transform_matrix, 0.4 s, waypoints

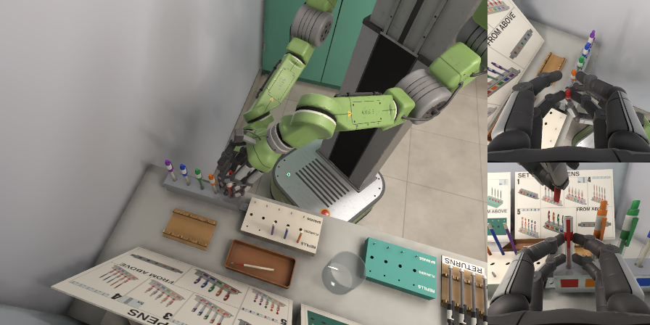R 565 30 83, 82 57 -1, 57 -82 0, 7, tips 19 -11 146, 18 12 147, -18 11 146, -18 -11 146. L 565 33 188, 58 -38 -72, -54 -84 1, 19, tips 18 17 146, 18 -18 147, -18 -12 147, -18 10 147. Base. Camera 745 354 833, -29 -42 -86, -80 59 -2
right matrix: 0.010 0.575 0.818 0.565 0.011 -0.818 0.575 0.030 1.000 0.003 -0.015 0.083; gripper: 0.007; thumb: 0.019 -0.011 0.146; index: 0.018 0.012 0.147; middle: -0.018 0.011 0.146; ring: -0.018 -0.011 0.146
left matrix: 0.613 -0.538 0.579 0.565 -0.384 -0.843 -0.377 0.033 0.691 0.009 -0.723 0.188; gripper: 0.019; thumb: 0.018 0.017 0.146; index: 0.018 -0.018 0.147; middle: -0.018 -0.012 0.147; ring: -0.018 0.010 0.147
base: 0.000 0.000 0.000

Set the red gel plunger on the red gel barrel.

right matrix: 0.011 0.574 0.819 0.566 0.011 -0.819 0.574 0.030 1.000 0.003 -0.015 0.083; gripper: 0.000; thumb: 0.018 0.005 0.138; index: 0.018 -0.011 0.135; middle: -0.017 -0.009 0.137; ring: -0.017 0.011 0.135
left matrix: 0.449 -0.575 0.684 0.571 -0.326 -0.818 -0.473 0.031 0.832 -0.010 -0.555 0.180; thumb: 0.018 0.018 0.147; middle: -0.018 0.005 0.139; ring: -0.018 -0.004 0.140
